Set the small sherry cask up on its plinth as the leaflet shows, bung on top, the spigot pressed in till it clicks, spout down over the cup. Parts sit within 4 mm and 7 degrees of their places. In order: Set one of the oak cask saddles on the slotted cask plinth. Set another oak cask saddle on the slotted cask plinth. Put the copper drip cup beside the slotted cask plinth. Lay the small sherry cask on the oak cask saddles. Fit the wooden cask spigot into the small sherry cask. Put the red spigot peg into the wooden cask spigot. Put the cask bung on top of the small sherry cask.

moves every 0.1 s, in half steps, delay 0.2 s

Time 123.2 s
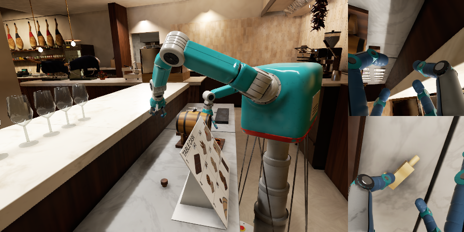C516 R553620592496600504573501568048t500469623i596500609m500530623r407500611e624550606 L473572529486578561428535440057t500523623i541500615m500453623r476500624e503492440

Ri502500498
R500500500t500505500i502500498m500496500r497500497 L501498499
R496514501500498500500m500495500
R491530502t500501500m500498500
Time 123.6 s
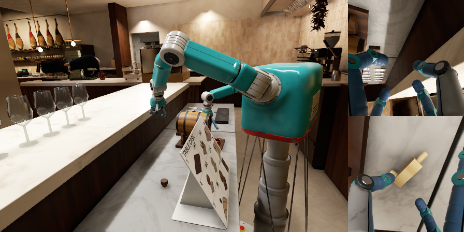C516 R553620591497600504574500568047t500469623i595500610m500530623r407500611e624551606 L473572529486578561428535440057t500523623i541500615m500453623r476500624e503492440

R490542501500498503500t500508497i500500499m500488496r498500498
R494546500t500501500i502500498m500499500r497500497
R497542500t500507498i501500499m500491497r498500498
R500530500t500498501m500504501r498500498
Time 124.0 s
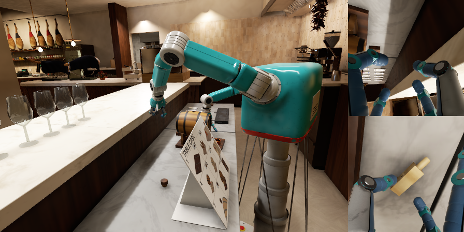C516 R551628592496600503573500569033t500476622i593500611m500522622r408500612e622556603 L473572529486578561428535440057t500523623i541500615m500453623r476500624e503492440

R501514499m500503501r498500498
Ri503500497m500505502r498500498
hold
hold
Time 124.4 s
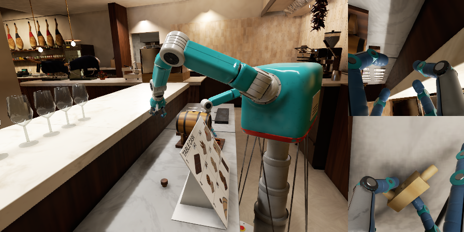C516 R550634592496600503573501569034t500476623i593500611m500524622r409500613e622558601 L473572529486578561428535440057t500523623i541500615m500453623r476500624e503492440

Rt500508500m500492500r494500495
Rt500511500m500488500
Rt500512500m500488500
Rt500507497i503500498m500489495r498500498
Rt500516490i501500499m500475484r501500501
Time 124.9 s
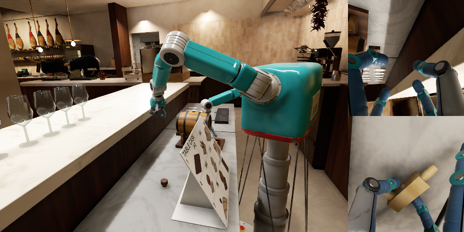C516 R550634592496600503573501569021t500483623i593500612m500518624r406500610e622558602 L473572529486578561428535440057t500523623i541500615m500453623r476500624e503492440

Rt500525482i498500502m500465471r504500504
Rt500526481i495500504m500465471r506500505
R501498499t500526481i495500504m500465470r506500505
Rt500526481i495500504r505500504
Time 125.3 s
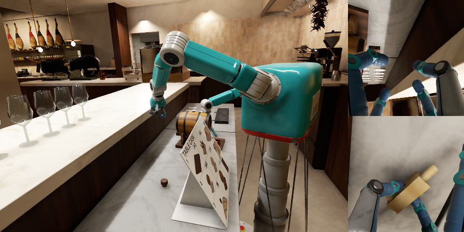C516 R550634592496600503573501569015t500485622i593500612m500514622r408500612e622558602 L473572529486578561428535440057t500523623i541500615m500453623r476500624e503492440

Ri494500504m500464470r504500503
hold
hold
Ri497500502r501500501
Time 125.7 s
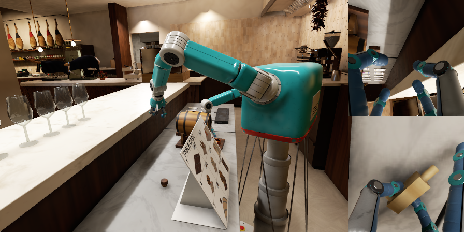C516 R551634592496600503573501569015t500486622i586500617m500515622r414500617e622558601 L473572529486578561428535440057t500523623i541500615m500453623r476500624e503492440

Ri496500502
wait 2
Ri497500501 Lt500502501i501500501m500499501r498500500
Lt500514504i509500505m500493502r486500503
Ri497500502 Lt500531505i520500509m500484502r468500504
Lt500539500i525500507m500479500r458500500
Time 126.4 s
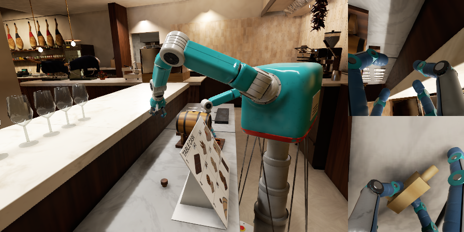C516 R551634592496600503573501569015t500486622i578500621m500515622r415500618e622558601 L473572529486578561428535440063t500527625i544500617m500451624r473500624e503492440

Lt500533496i521500502m500482498r464500496
Lt500521495m500489498r479500495
Ri501500499 Li505500499
Li502500500
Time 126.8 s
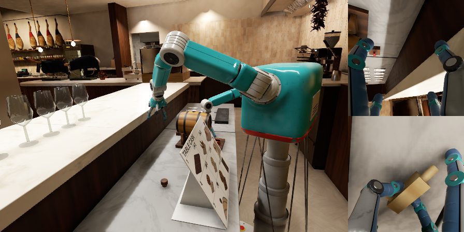C516 R551634592496600503573501569015t500486622i577500622m500515622r415500618e622558601 L473572529486578561428535440126t500569624i570500623m500429623r431500624e503492440

hold
R500488500501498499500i499500500 L512490510507502496500t500489500i490500500m500509500r508500500
R500470503503498500500 L533478530519502488500t500487500i488500500m500513500r512500500
R498458513508492503500 L556468546531502480500t500489500i489500500m500512500r511500500
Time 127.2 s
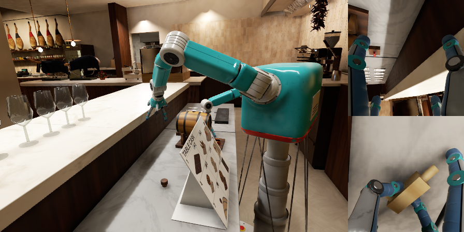C516 R550633592496600504572500569015t500486622i577500621m500515622r415500618e622558601 L474571530487577563429537441126t500570624i570500624m500430623r430500623e503493439

R495452527517484506500e505464517 L576460555539502475500t500493500i489500500m500511500r510500500
R490452539525474509500e504460519 L585456557544500468500t500494500i489500500m500512500r511500500
R487454553534466510500 L591456555544498465500t500495500i489500500m500511500r511500500
R485456560539462510500 L596458551541494462500t500495500i489500500m500511500r511500500
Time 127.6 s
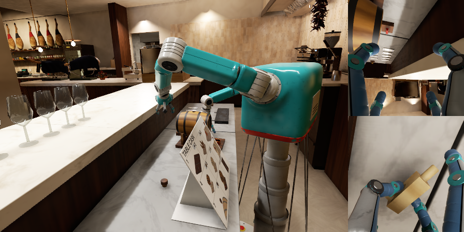C516 R549624597490598515564495577015t500486622i576500622m500515622r415500618e623551605 L489563542501558581438564455098t500557624i555500623m500445623r445500624e500500435

R481452562543458512500 L601456548540490458500t500494500i489500500m500512500r511500500
R481452556545456510500 L602460542537486455500t500492500i489500500m500512500r511500500
R480448549545456507500 L599464536533482453500t500491500i495500500m500505500r506500500e494522538
R479446542544456506500 L592468529529480452500t500491500i495500500m500505500r505500500e498518548
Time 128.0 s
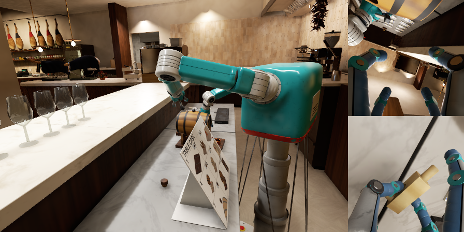C516 R544615611474588539540473588015t500486622i576500622m500514622r415500618e625544609 L510555553508531595464590474077t500549624i542500623m500459623r458500624e497508437

R480444537545458505500 L585472522526476451500t500491500i496500500r504500500
R480444532547458503500e509466510 L579480514522474450500t500497499i492500499m500508499r508500499
R481442523545458502500e508466509 L573486511518472451500t500487497i478500494m500521494r522500494
R481440518545460502500e507470507 L570496508512470451500t500495499i495500499m500505499r505500499
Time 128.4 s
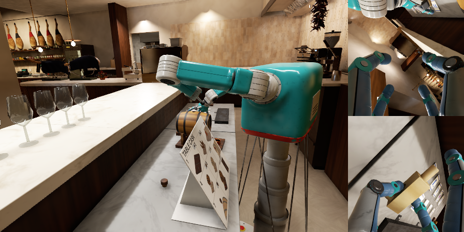C516 R539603620455571555513444582015t500486622i576500622m500514622r415500618e627537611 L528549558498511599503599489061t500539623i536500623m500465623r464500623e497513448

R483440511547460500500 L569508507508468449500t500499500i506500501m500493501r494500501
R484442504548460499500 L569520507503466451500
R485442498548460499500 L570530508499466452500e540566602
R488444492548462499500 L568538508496468457500e549566597
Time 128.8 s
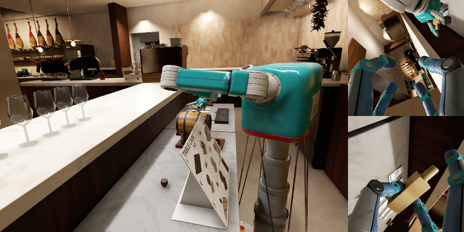C516 R534590622437550560492419558015t500486622i576500622m500514622r415500618e630530613 L543551560479509597541591500055t500535623i533500623m500467623r467500623e500524466

R489444485550462498500 L560538509494472464500m500499500e551564581
R491448478550464498500 L544528506495480474500e540546555
R493448474551464499500 L521512502
R497452470552466498500
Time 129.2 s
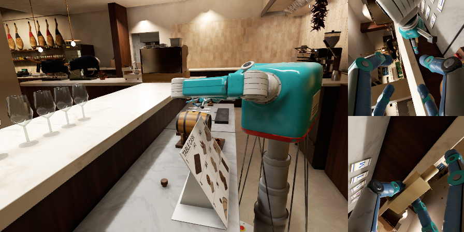C516 R531579619421529554479404521015t500486622i576500622m500514622r415500618e632525614 L555560562464521591563577508058t500536623i536500623m500464623r464500623e510536483

R500454465552466498500e506474500 L501498499500500500500
R502458460552466498500
R506460456554468499500
R509464454554470499500
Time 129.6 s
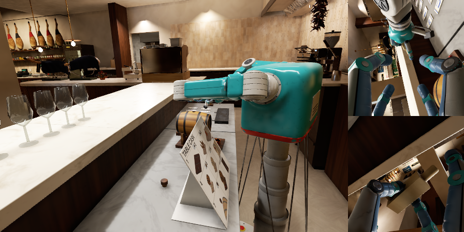C516 R531569612409511539479405477015t500486622i576500622m500514622r415500618e634520614 L555560562463521590564576508058t500536623i536500623m500464623r464500623e511537484

R513470450554470499500
R516474447555468501500e504478499
R519480447555470501500
R521482443555472501500
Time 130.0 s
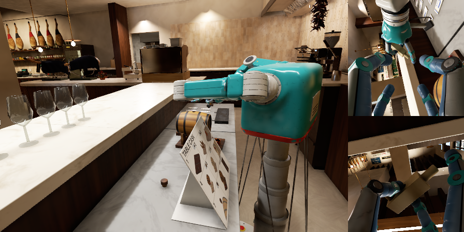C516 R533563601402498518490423437015t500486622i576500622m500514622r415500618e636515615 L555560562463521590564577508058t500536623i536500623m500464623r464500623e511537484

R526488440555472504500
R529490440555472506500
R533498442555472506500e515496505
R536502442555472506500e521502508
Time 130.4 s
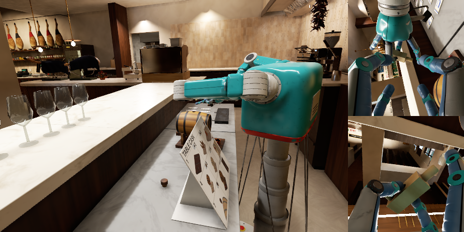C516 R539560588400492495508455411015t500486622i576500622m500515622r415500618e637512615 L555560562463521590564577508058t500536623i536500623m500464623r464500623e511537484

R539508442555474506500e526510511
R539510448551476508500
R534510457544480509500
R522504468530486505500e513504505
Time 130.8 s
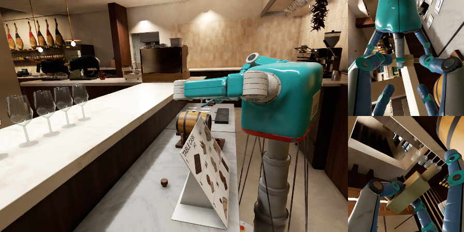C516 R547562576404492473528494404015t500486622i576500622m500515622r415500618e642513616 L555560562463521591564577508058t500536623i536500623m500464623r464500623e511537484

R511500485513494502500e508506503
hold
R501498499
hold
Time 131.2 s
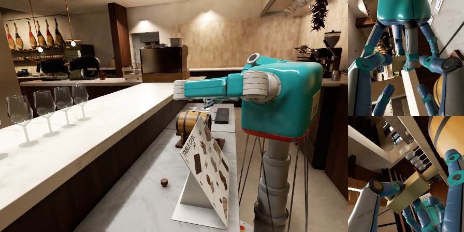C516 R550563571406493466534508406015t500486622i576500622m500515622r415500618e643513617 L555560563463521590564577508058t500536623i536500623m500464623r464500623e511537484

L497498506501502501500t500496500i495500500m500505500r505500500
L489500521503502506500
L483502535503502506500t500496500i495500500r505500500
L481504545503504503500t500496500i495500500m500505500r505500500e503498503
L481502542503502503500t500496500i495500500r505500500e501492504
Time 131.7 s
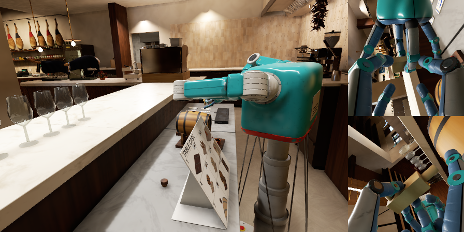C516 R550563571406493466534508406015t500486622i576500622m500515622r415500618e643513617 L553561566463519591562578508051t500532623i532500623m500468623r468500623e511537484

L486500532t500496500i495500500m500504500r505500500
L492500521t500496500i495500500m500504500r505500500
Lt500496500i495500500m500504500r505500500
L500498500t500496500i495500500m500504500r505500500
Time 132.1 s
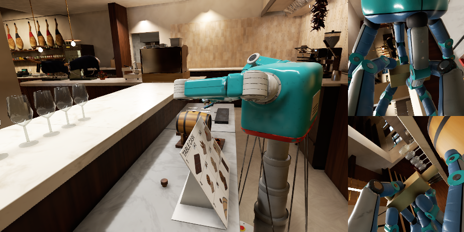C516 R550563572406493466534508406015t500486622i576500622m500515622r415500618e643513617 L550561574464517592561579509042t500527623i527500623m500472623r473500623e511536485

Lt500496500i495500500m500504500r505500500
Lt500498501i499500500m500505500r501500500
Lt500496499i492500497m500507498r508500497
Lt500484492i475500487m500523488r525500487
Lt500474484i463500474m500535476r537500474
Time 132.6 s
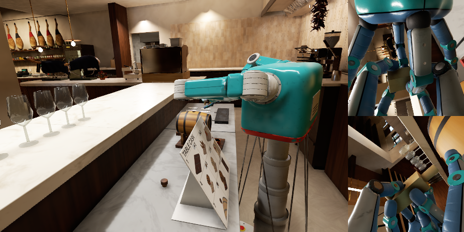C516 R550563572406493466534508406015t500486622i576500622m500515622r415500618e643513617 L549562575464518592561579509032t500523623i522500623m500477623r478500623e511536485

Lt500472482i461500470m500537472r539500470
Lm500536473
Lt500474483
Rt500514492m500479488
Rt500499500m500499500
